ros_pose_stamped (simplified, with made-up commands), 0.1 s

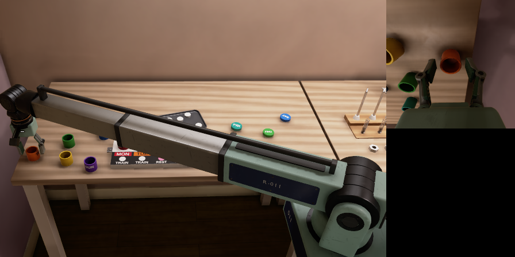R 972 -460 886, 0 0 -100, 100 2 0, 61. Base. Camera 467 568 1842, -5 -77 -64, -100 4 3
pose: {position: {x: 0.9721, y: -0.4604, z: 0.8860}, orientation: {x: -0.700, y: -0.714, z: 0.001, w: 0.002}}
gripper: {position: 0.0613}
base: {forward: 0.0000, left: 0.0000, turn_left: 0.000}

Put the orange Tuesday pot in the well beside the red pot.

pose: {position: {x: 0.9720, y: -0.4603, z: 0.8859}, orientation: {x: -0.700, y: -0.714, z: 0.001, w: -0.002}}
gripper: {position: 0.0352}
base: {forward: -0.0001, left: 0.0000, turn_left: 0.000}
